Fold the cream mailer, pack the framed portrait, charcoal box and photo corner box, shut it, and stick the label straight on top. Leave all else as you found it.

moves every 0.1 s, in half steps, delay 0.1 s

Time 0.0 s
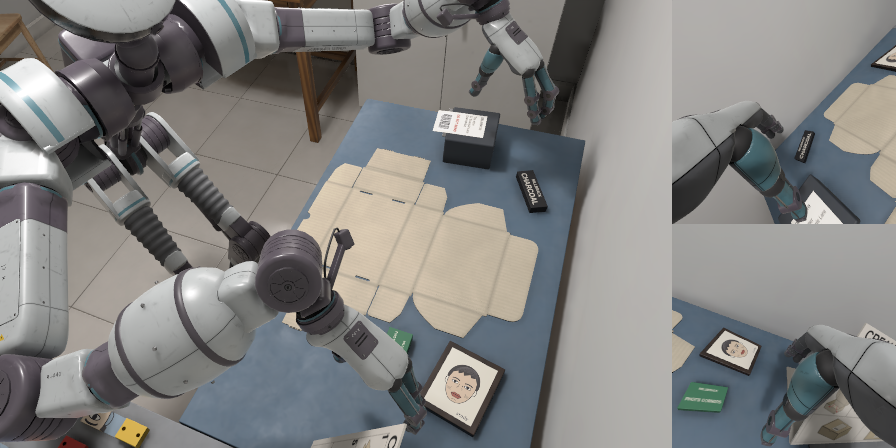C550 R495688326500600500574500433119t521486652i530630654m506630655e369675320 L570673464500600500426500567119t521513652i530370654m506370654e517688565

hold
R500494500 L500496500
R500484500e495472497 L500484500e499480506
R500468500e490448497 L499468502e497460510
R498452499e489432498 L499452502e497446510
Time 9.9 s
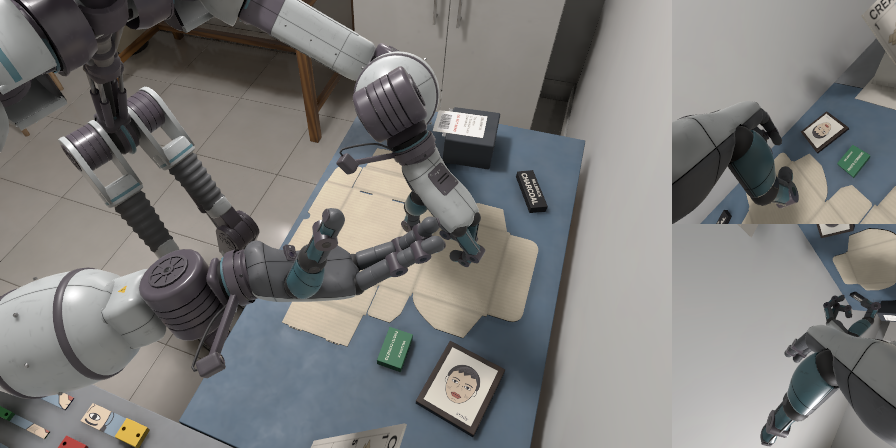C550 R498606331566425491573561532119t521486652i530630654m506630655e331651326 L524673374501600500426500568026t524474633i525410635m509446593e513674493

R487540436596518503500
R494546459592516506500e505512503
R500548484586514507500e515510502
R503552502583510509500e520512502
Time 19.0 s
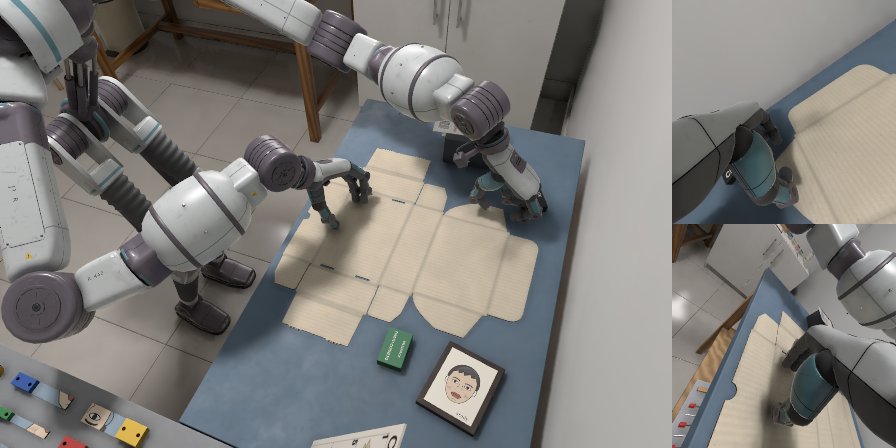C550 R484715436528594482563496577067t517515652i527601654m506605654e362681361 L565718428485599507410483541026t524474633i525409635m509446593e485672528

L501518498
L501516498
L501514498
hold
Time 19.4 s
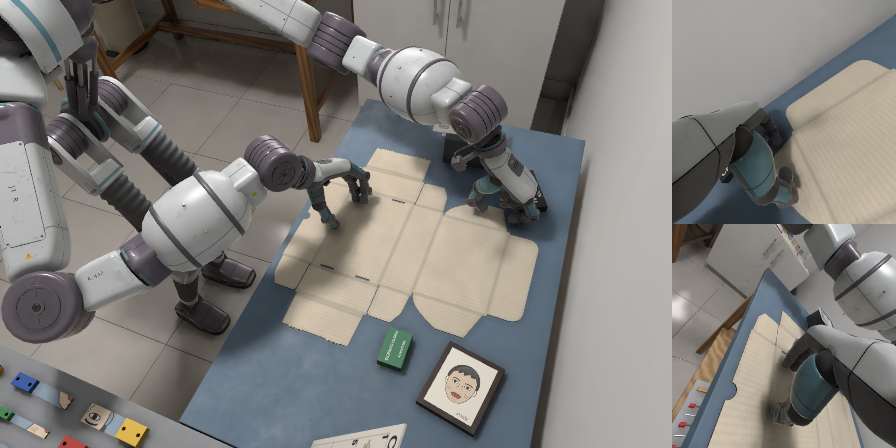C550 R484715436528594482563496577067t517515652i527601654m506605654e362681361 L565721428485599507410483541026t524474633i525409635m509446593e484673528

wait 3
L506508497
L508512495
L508512495
L504506498
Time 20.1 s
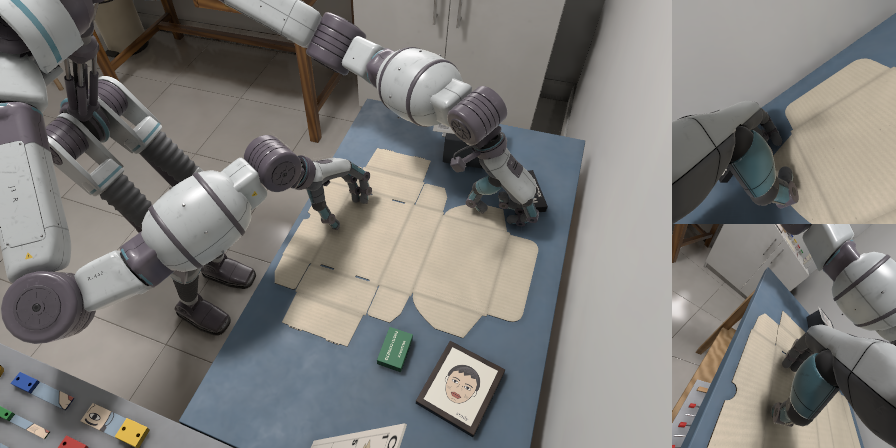C550 R484715436528594482563496577067t517515652i527601654m506605654e362681361 L565721428485599507410483541026t524474633i525410635m509446593e484673528

L506506497
L506508497
hold
hold
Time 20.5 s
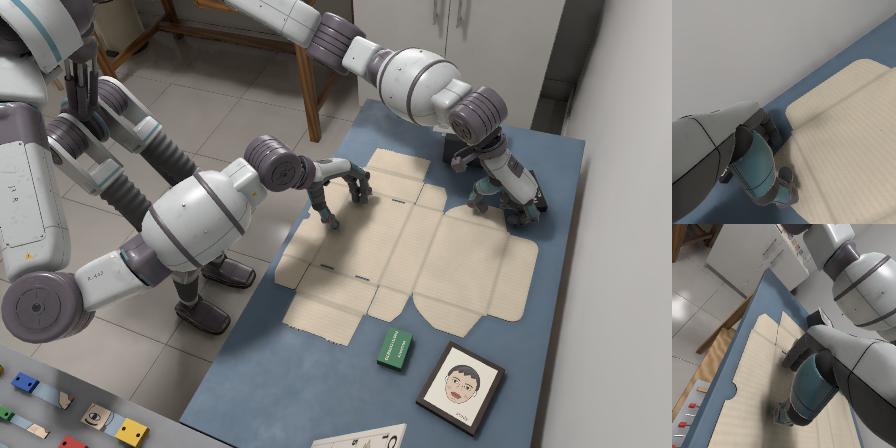C550 R484715436528594482563496577067t517515652i527601654m506605654e362681361 L565721428485599507410483541026t524474633i525410635m509446593e484673528

hold
L501510498
R504548493 L495512501500500500500
L488512505
L488514505500500500500
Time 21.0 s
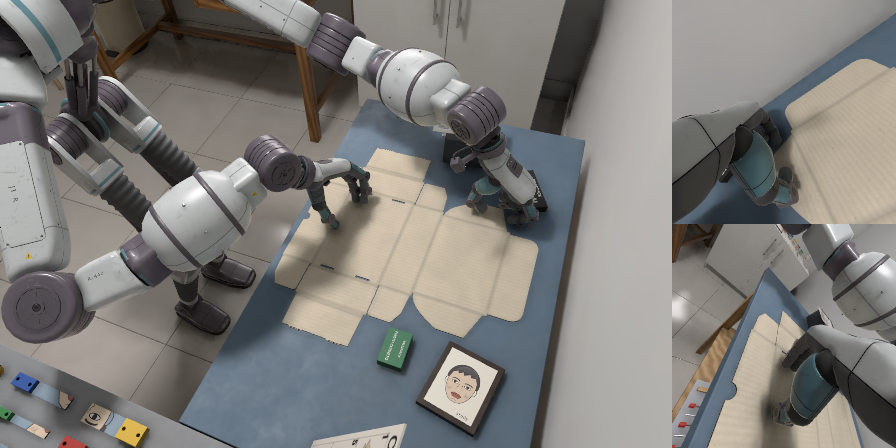C550 R484715436528594482563495577067t517515652i527601654m506605654e362681361 L564721428485599507410484541026t524474633i525410635m509446593e484674529

L494514503
L497514501501500503500i500503500
L503510499504500509500i500505500
L505506499506500513500i500506500
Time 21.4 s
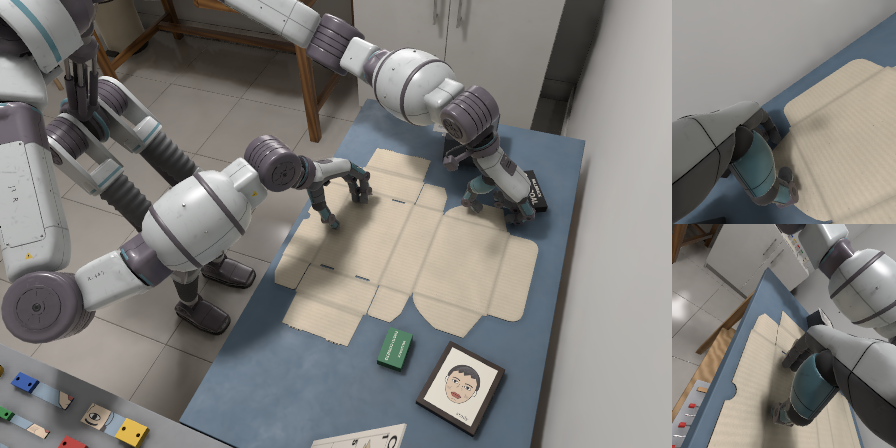C550 R484715436528594482563495577067t517515652i527601654m506605654e362681361 L562721429486599506410485541029t524474633i524405635m509446593e483676531

L505502499507500516500i501507500
L503496499508500514500i501508499
L503488499506500513500
L501482498506500513500i501509498
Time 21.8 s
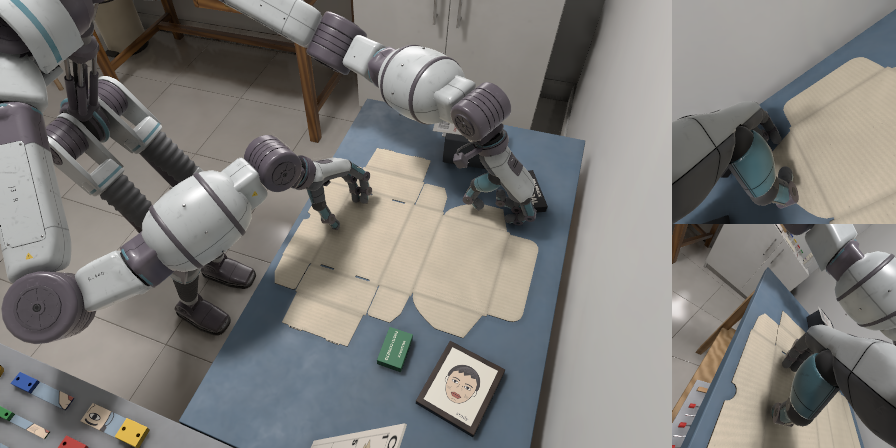C550 R484715436528594482563495577067t517515652i527600654m506605654e362681361 L563720429478597509412476540028t524474633i524406636m509446593e485672527

L499478497506500513500i501510497
L500474496506500510500i501506498
L503470499506500510500i500498500
L498466499504502509500i499496501
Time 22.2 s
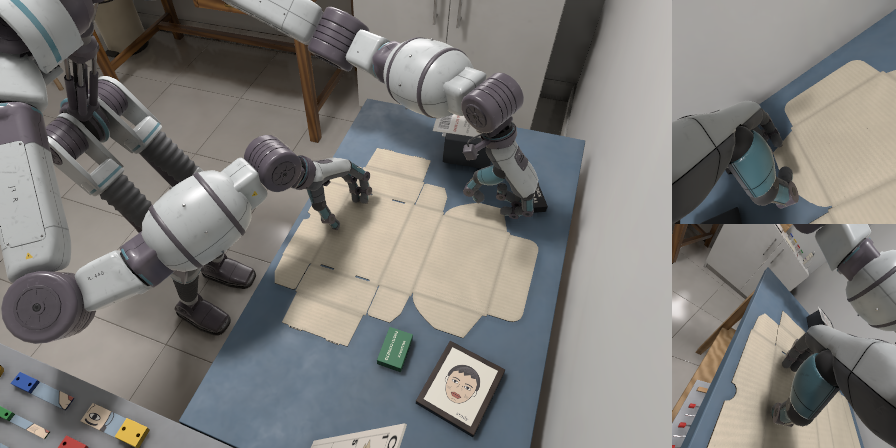C550 R484715436528594482563495577067t517515652i527601654m506605654e362681361 L561714429470595513414468539024t524474633i525414634m509446593e486667523

L491460504503504506500i499496501
L484458507504506505500
L478456513502512504500i500499500
L475460515501518503500
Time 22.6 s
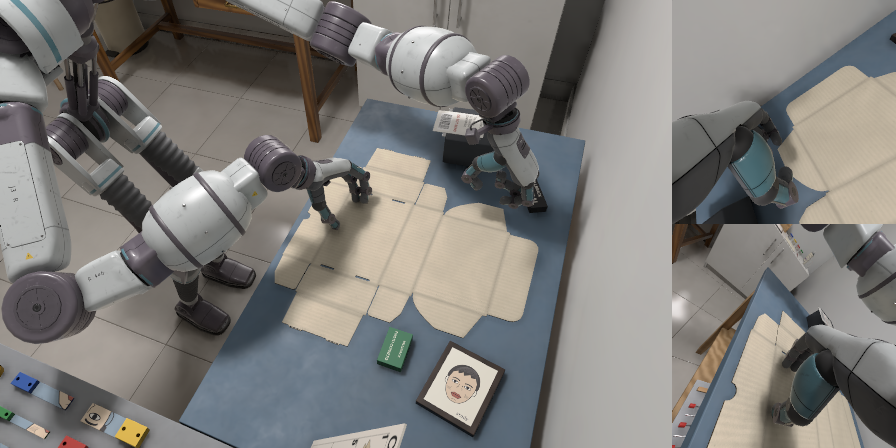C550 R484715436528594482563496577067t517515652i527600654m506605654e362681361 L559705431467593516416463540026t524474633i525410635m509446593e488664523

L484478511501514503500
hold
hold
L506508497
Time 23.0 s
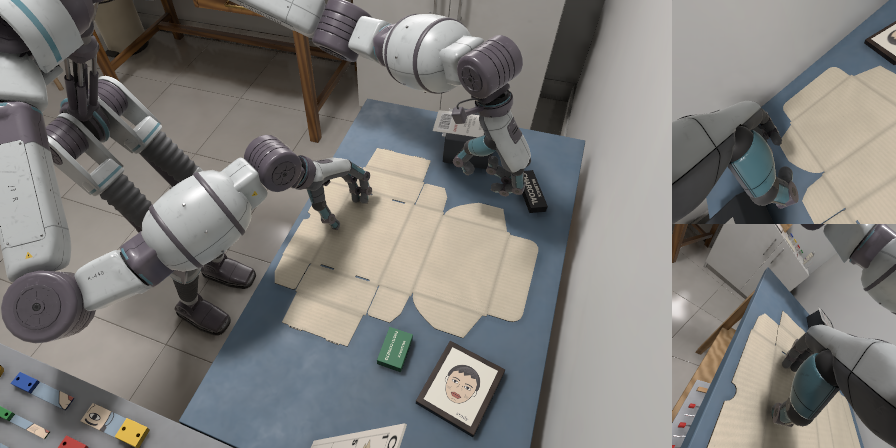C550 R484715436528594482563495577067t517515652i527600654m506605654e362681361 L554698433468593518420463547026t524474633i525410635m509446593e489664527

hold
L517516491498498496500
L537534480492492486500e499506502
L550550471489488479500
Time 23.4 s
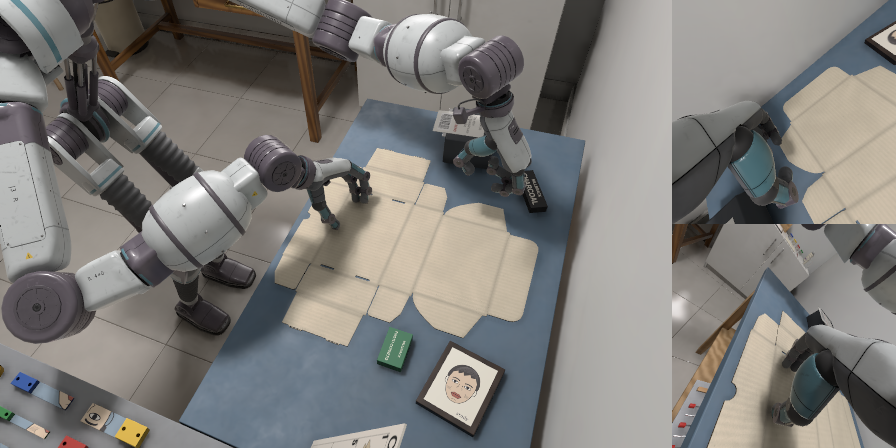C550 R484715436528594482563495577067t517515652i527600654m506605654e362681361 L555699433468593518420464547026t524474633i525410635m509446593e489664526

L554556472488486477500
L543558474489490479500
L532556482492494486500
L519554488
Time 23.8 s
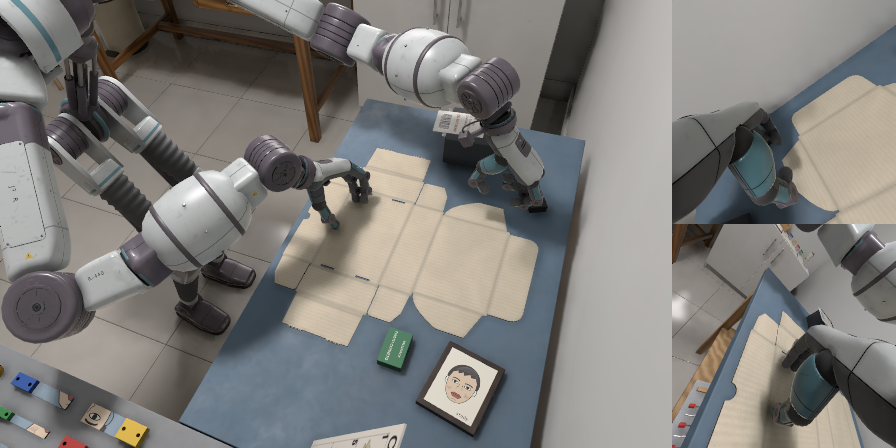C550 R484715436528594482563495577067t517515652i527600654m506605654e362681361 L564708428480598509412478542026t524474633i525410635m509446593e487667526

L511556493499498497500
L505548496
hold
L505512499
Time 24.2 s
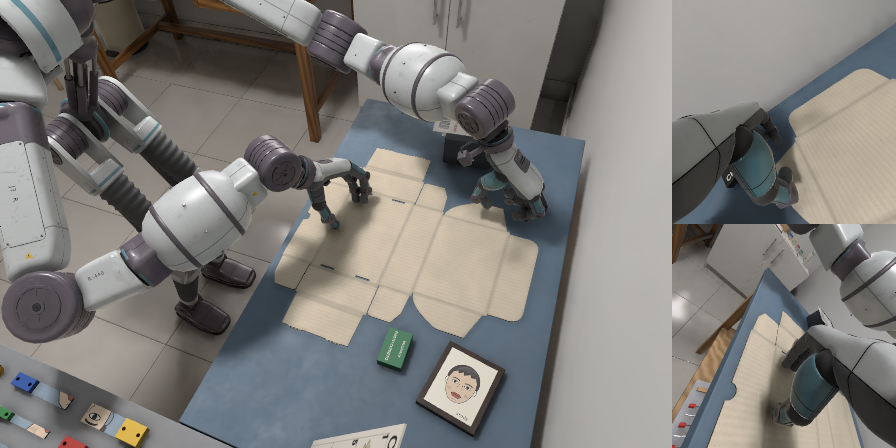C550 R484715436528594482563495577067t517515652i527600654m506605654e362681361 L566717427483598507411482541026t524474633i525410635m509446593e485671525

hold
hold
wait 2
L506510497
hold
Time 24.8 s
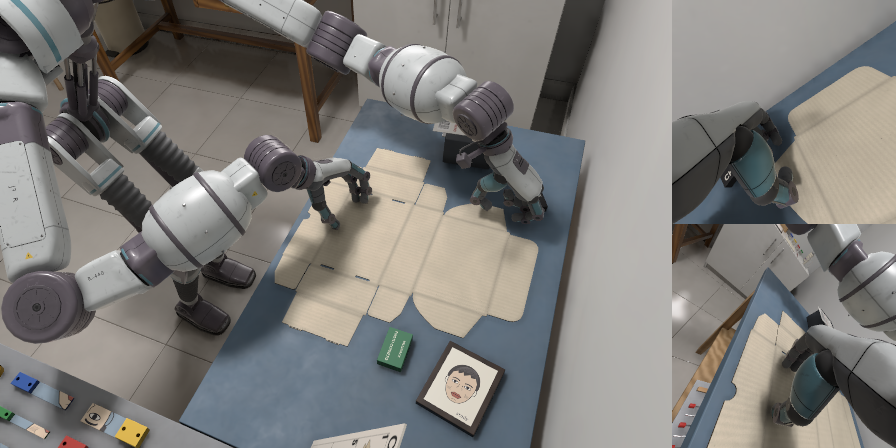C550 R484715436528594482563495577067t517515652i527600654m506605654e362681361 L566718427484598507411482541026t524474633i525410635m509446593e485671526

hold
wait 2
L503512499
L501516498
L500520500
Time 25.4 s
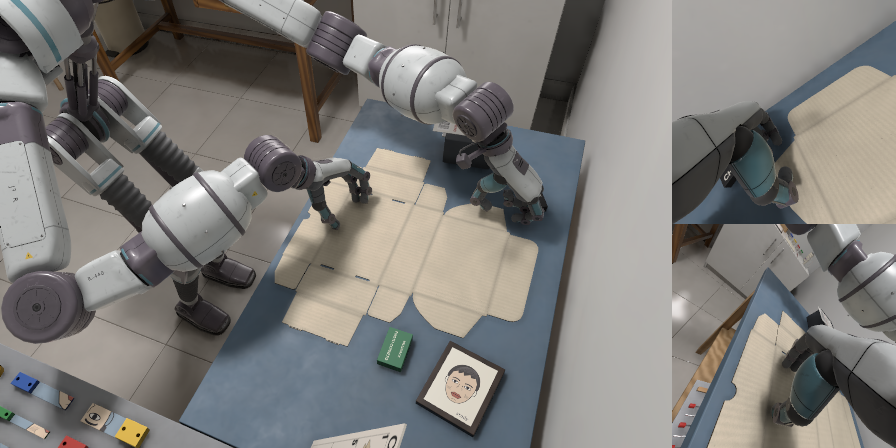C550 R484715436528594482563495577067t517515652i527600654m506605654e362681361 L566719427484598507411482541026t524474633i525410635m509446593e485671526

L500518500
L500520500
L501518498
L501518498
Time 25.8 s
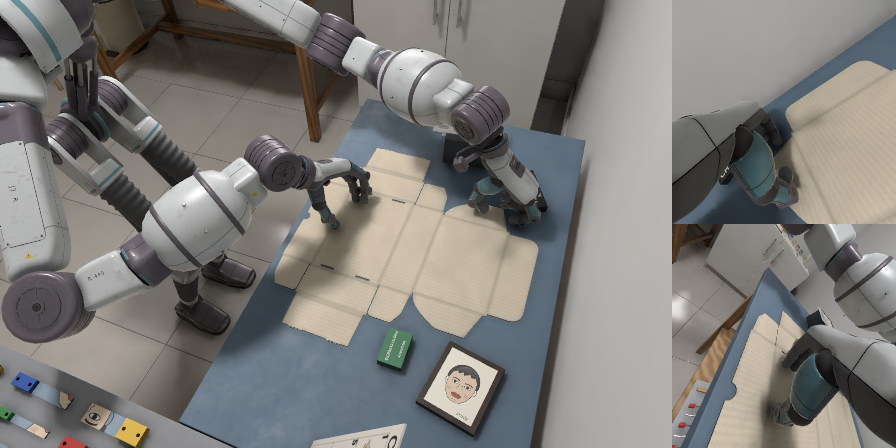C550 R484715436528594482563495577067t517515652i527600654m506605654e362681361 L565721427484598507411482541026t524474633i525410635m509446593e484673526

L506508497
L506506497
hold
hold
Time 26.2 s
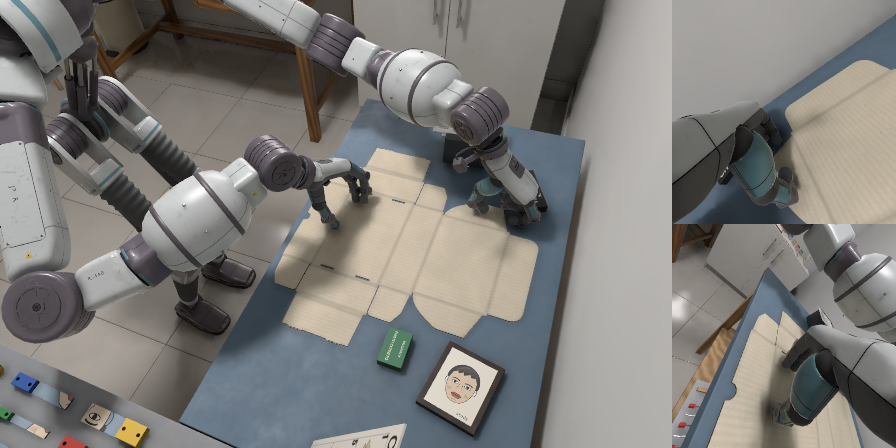C550 R484715436528594482563495577067t517515652i527600654m506605654e362681361 L565721427484598507411482541026t524474633i525410635m509446593e484673527

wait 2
L497510501500500500500
L489510503498500499500
L484512507
L487512506498500499500
